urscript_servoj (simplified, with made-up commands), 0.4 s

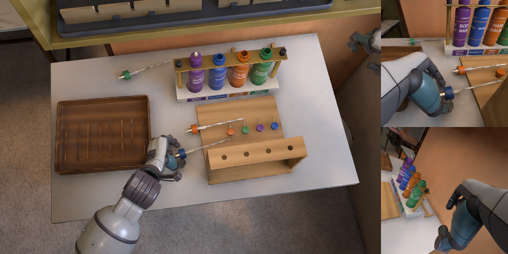R joints 117 79 -100 93 129 -39 -49, 737 -471 269, 23 21 -95, 70 64 31, 28, tips 24 24 133, 25 91 135, 9 54 93. L joints 28 35 -29 125 19 -65 66, 591 78 24, 10 -51 -85, -98 -19 0, 24, tips 22 -27 153, 22 -89 155, 9 -55 93. Torso joints 482. Base. Camera 263 77 1195, 33 -4 -94, -13 -99 0
right: servoj([2.0451, 1.3841, -1.7516, 1.6250, 2.2485, -0.6786, -0.8568])
right: rq_move(195)
right: set_thumb([0.024, 0.024, 0.133])
right: set_index([0.025, 0.091, 0.135])
right: set_middle([0.009, 0.054, 0.093])
left: servoj([0.4946, 0.6034, -0.5061, 2.1901, 0.3319, -1.1259, 1.1586])
left: rq_move(203)
left: set_thumb([0.022, -0.027, 0.153])
left: set_index([0.022, -0.089, 0.155])
left: set_middle([0.009, -0.055, 0.093])
set_torso([0.482])
set_base([0.000, 0.000, 0.0000])

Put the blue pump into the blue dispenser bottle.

right: servoj([2.0446, 1.3839, -1.7516, 1.6246, 2.2494, -0.6785, -0.8575])
right: set_thumb([0.024, 0.025, 0.133])
right: set_index([0.024, 0.092, 0.135])
left: servoj([0.4914, 0.5959, -0.5110, 2.1824, 0.3204, -1.1191, 1.1586])
left: rq_move(205)
left: set_thumb([0.021, -0.028, 0.153])
left: set_index([0.022, -0.087, 0.155])
left: set_middle([0.009, -0.055, 0.092])
